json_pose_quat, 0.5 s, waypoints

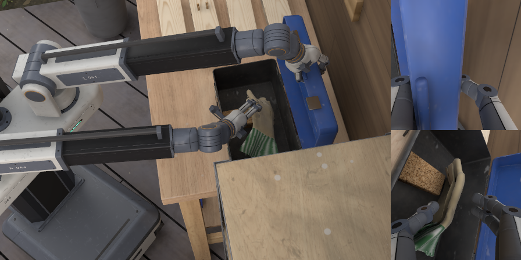R 578 465 1011, 0 78 -63, 18 62 77, 52, tips 0 -36 145, 12 33 147, -12 33 147. L 715 613 1181, 34 45 -82, 57 59 57, 9, tips 0 -2 144, 12 -28 145, -12 -29 145. Camera 1050 -245 2496, -34 34 -88, 80 59 -8
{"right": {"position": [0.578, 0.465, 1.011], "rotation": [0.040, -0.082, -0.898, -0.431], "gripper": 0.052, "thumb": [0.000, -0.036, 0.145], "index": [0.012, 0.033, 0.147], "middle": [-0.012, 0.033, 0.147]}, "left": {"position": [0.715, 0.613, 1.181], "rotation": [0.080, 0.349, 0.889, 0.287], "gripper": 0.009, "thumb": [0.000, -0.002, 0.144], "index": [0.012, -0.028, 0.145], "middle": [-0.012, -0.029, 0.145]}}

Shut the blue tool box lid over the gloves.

{"right": {"position": [0.556, 0.428, 1.064], "rotation": [0.034, -0.074, -0.895, -0.438], "gripper": 0.050, "thumb": [0.000, -0.034, 0.145], "index": [0.012, 0.033, 0.146]}, "left": {"position": [0.715, 0.613, 1.180], "rotation": [0.080, 0.348, 0.888, 0.289], "gripper": 0.000, "thumb": [0.000, -0.005, 0.143], "middle": [-0.012, -0.026, 0.145]}}
